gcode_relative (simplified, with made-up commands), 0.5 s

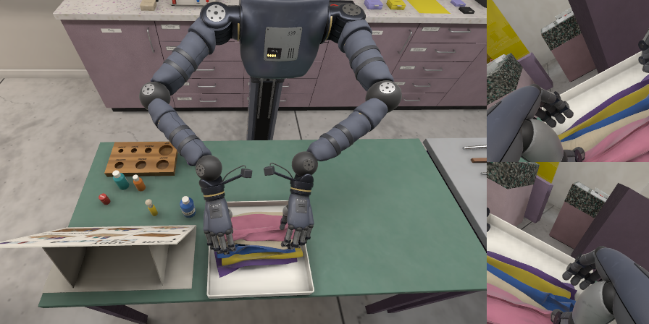R 706 -199 77, 23 21 -95, 97 -1 24, 44, tips 15 18 124, 21 76 125, 4 77 125, -13 77 122, -27 79 109. L 700 -39 76, 23 -21 -95, -97 1 -24, 44, tips 15 -18 124, 21 -77 126, 4 -77 125, -12 -77 121, -28 -79 110. Base. Camera 978 -198 826, -59 6 -80, 6 100 3

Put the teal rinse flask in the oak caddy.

T1 G91 G1 X-5.3 Y0.5 Z30.9 A0.0 B0.0 C0.0 S60.7
T1 M100 (thumb) -0.2 -4.5 0.0
T1 M100 (index) 0.1 4.4 0.0
T1 M100 (middle) -0.1 4.5 0.0
T1 M100 (ring) 0.0 4.4 0.0
T1 M100 (little) 0.0 4.2 0.1
T2 G91 G1 X-4.9 Y0.8 Z31.2 A0.0 B0.0 C0.0 S60.6
T2 M100 (thumb) -0.2 3.8 0.1
T2 M100 (index) 0.1 -4.2 0.0
T2 M100 (middle) -0.1 -4.5 0.0
T2 M100 (ring) 0.0 -4.4 0.0
T2 M100 (little) -0.2 -4.0 0.1
